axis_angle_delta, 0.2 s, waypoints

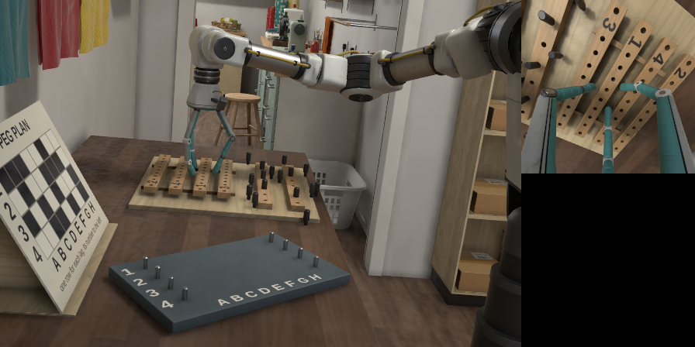R 626 -421 46, 0 0 -100, 100 6 0, 54, tips 0 -34 200, 29 17 200, -29 17 200. Base. Camera 471 1026 453, 1 -96 -27, -100 -3 9

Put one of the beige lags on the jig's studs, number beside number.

position: 0.1 0.0 -0.9; rotation: -0.44 -0.90 -0.06 0.1; gripper: 5.5; thumb: 0.0 0.0 0.0; index: 0.0 0.0 0.0; middle: 0.0 0.0 0.0
base: 0.0 0.0 0.0
